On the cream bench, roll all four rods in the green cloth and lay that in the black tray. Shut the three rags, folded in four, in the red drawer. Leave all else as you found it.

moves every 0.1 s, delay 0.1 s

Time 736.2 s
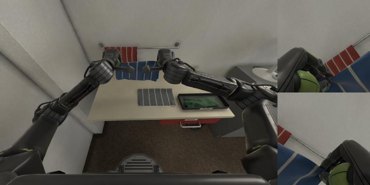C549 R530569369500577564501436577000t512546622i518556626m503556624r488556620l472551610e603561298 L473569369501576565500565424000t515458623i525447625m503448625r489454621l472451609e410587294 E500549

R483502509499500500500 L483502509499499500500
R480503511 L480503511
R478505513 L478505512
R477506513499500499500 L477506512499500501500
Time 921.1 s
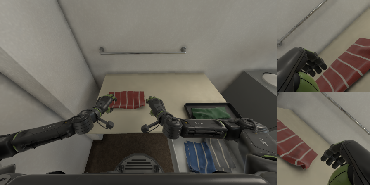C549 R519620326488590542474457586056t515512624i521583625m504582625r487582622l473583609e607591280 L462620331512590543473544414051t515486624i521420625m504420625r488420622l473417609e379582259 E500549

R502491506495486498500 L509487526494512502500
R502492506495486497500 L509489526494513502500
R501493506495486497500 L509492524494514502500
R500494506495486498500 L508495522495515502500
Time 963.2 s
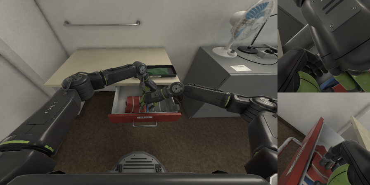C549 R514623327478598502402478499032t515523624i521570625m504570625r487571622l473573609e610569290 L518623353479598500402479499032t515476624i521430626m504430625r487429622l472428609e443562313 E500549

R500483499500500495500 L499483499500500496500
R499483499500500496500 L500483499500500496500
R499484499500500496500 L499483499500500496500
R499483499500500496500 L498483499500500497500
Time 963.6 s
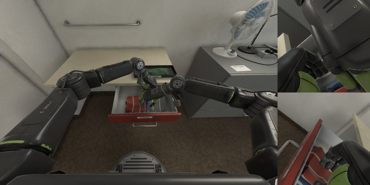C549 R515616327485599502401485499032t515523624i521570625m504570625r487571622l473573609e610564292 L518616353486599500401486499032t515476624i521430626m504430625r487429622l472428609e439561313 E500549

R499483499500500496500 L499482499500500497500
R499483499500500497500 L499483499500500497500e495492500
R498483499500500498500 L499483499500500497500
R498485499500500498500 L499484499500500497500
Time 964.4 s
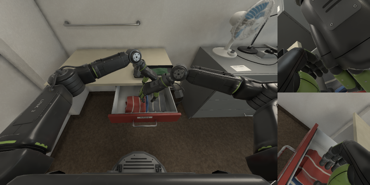C549 R515604327493600502400493499032t515523624i521570625m504570625r487571622l473573609e608555294 L518604353493600500400493499032t515476624i521430626m504430625r487429622l472428609e436556313 E500549

hold
hold
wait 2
L500498499
R500495499e499496501 L500495499e501494500
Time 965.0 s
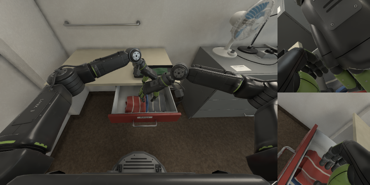C549 R515603327493600502400493499032t515523624i521570625m504570625r487571622l473573609e608555295 L518603353493600500400493499032t515476624i521430626m504430625r487429622l472428609e435556313 E500549

R500488499e499489501 L499487499e500487500
R499480499e499483501 L499480499e500483500
R499477499e499482501 L499477499e501483500
R499479499e499482501 L499479499e500483499
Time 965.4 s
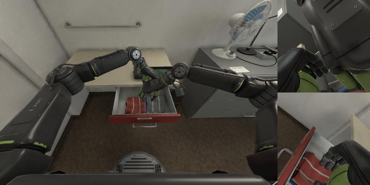C549 R515601327493600502400493499032t515523624i521570625m504570625r487571622l473573609e608554295 L518601353493600500400493499032t515476624i521430626m504430625r487429622l472428609e435555313 E500549

R499479499e499481501 L499479499e501480500
R499479500e499481501 L499480499e500480500
R499482499e499483501 L499482499e501484500
R499483499e499483501 L499482499e501484500
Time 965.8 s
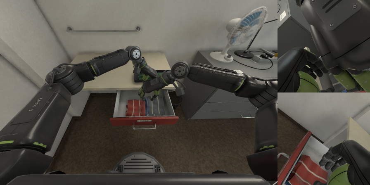C549 R515601327493600502400493499032t515523624i521570625m504570625r487571622l473573609e608554295 L518601353493600500400493499032t515476624i521430626m504430625r487429622l472428609e435555313 E500549

R499483499e499484501 L500482499e500483499
R500483499e499484501 L499483499e500484499
R500482499e499482500 L499482499e500482499
R499484499e499482501 L499485499e500482499
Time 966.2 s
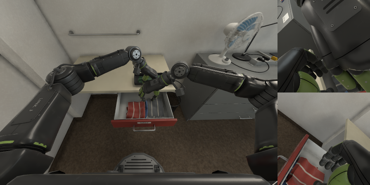C549 R515602327493600502400493499032t515523624i521570625m504570625r487571622l473573609e608555294 L518601353493600500400493499032t515476624i521430626m504430625r487429622l472428609e435556313 E500549

L499492499
hold
hold
hold
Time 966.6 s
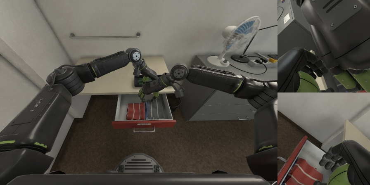C549 R515603327493600502400493499032t515523624i521570625m504570625r487571622l473573609e608554294 L518603353493600500400493499032t515476624i521430626m504430625r487429622l472428609e435555312 E500549

hold
hold
B498507500
B494520501
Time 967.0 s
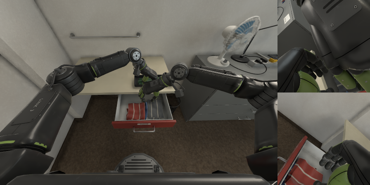C549 R515603327493600502400493499032t515523624i521570625m504570625r487571622l473573609e608554294 L518603353493600500400493499032t515476624i521430626m504430625r487429622l472428609e435555313 E500549

B489535502
R493497497 B486546503
L494497497 B485550503
B485547502
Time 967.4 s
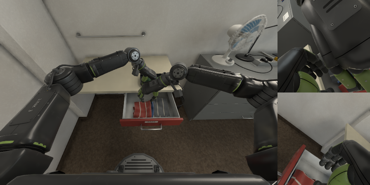C549 R513603327493600502400493499032t515523624i521570625m504570625r487571622l473573609e610554295 L517603352493600500400493499032t515476624i521430626m504430625r487429622l472428609e436555313 E500549

R504500500500500500500 B488537501
B493523501
R506500501
hold
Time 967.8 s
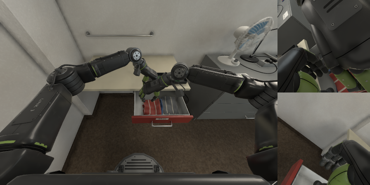C549 R516603328494600502400494499032t515523624i521570625m504570625r487571622l473573609e611554295 L520602353494600500400494499032t515476624i521430626m504430625r487429622l472428609e439555314 E500549

hold
hold
hold
hold
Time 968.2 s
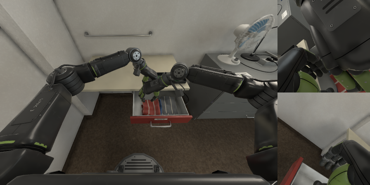C549 R515603327493600502400493499032t515523624i521570625m504570625r487571622l473573609e607554294 L518603352493600500400493499032t515476624i521430626m504430625r487429622l472428609e435555312 E500549

hold
hold
hold
hold
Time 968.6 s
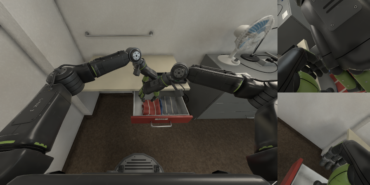C549 R515603327493600502400493499032t515523624i521570625m504570625r487571622l473573609e608554294 L518603353493600500400493499032t515476624i521430626m504430625r487429622l472428609e435555313 E500549

R502500497500503500500 L495498498500499500500t500508500i500492500m500492500r500492500l500491500
R505502496500506501500 L490498498500497499500t500516500i500485500m500485500r500485500l500485500
R510505494500509501500 L485497498501496499500i500486500r500488500
R513507493500512502500 L481497498500495499500r500492499
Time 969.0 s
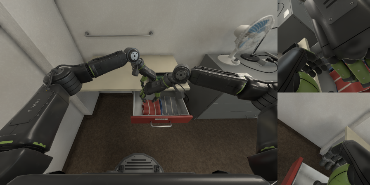C549 R517604326492600502400492505032t515523624i521570625m504570625r487571622l473573609e610554293 L516602352494600500400494496052t515486624i521420626m504419626r487419622l472416610e433555312 E500549

R516509492500514502500 L477496497500493498500l500498500
R518511491500516502500 L474497497500492498500t500501500l500499500
R517511490501517503500 L472497497500492498500r500499500
R516511489501517504500 L473497496500492498500
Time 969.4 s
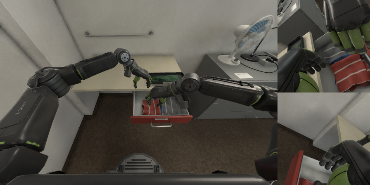C549 R524608323490599504404489527032t515523624i521570625m504570625r487571622l473573609e618555284 L506601352496600499401496485063t515492624i521415626m504415625r487415621l472412610e422555309 E500549

R515512489501517504500 L473497496501491498500e473497489
R513512489501517504500 L473497495501491498500e472495487
R511512489501517504500 L473498495500490498500
R510512489501517504500 L473499495500490498500
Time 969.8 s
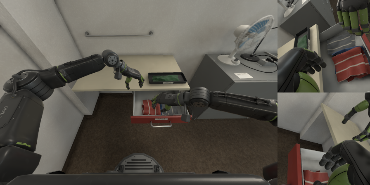C549 R531614319485598509415483551032t515523624i521570625m504570625r487571622l473573609e626558273 L494600350499600500404499472063t515492624i521415626m504415625r487414621l472412610e409554304 E500549

R510512489503517504500 L473499494501490497500
R509512489504517504500 L474499493501490497500
R508512488505517504500 L474499492501490498500
R508511489505516504500 L474499491501490498500
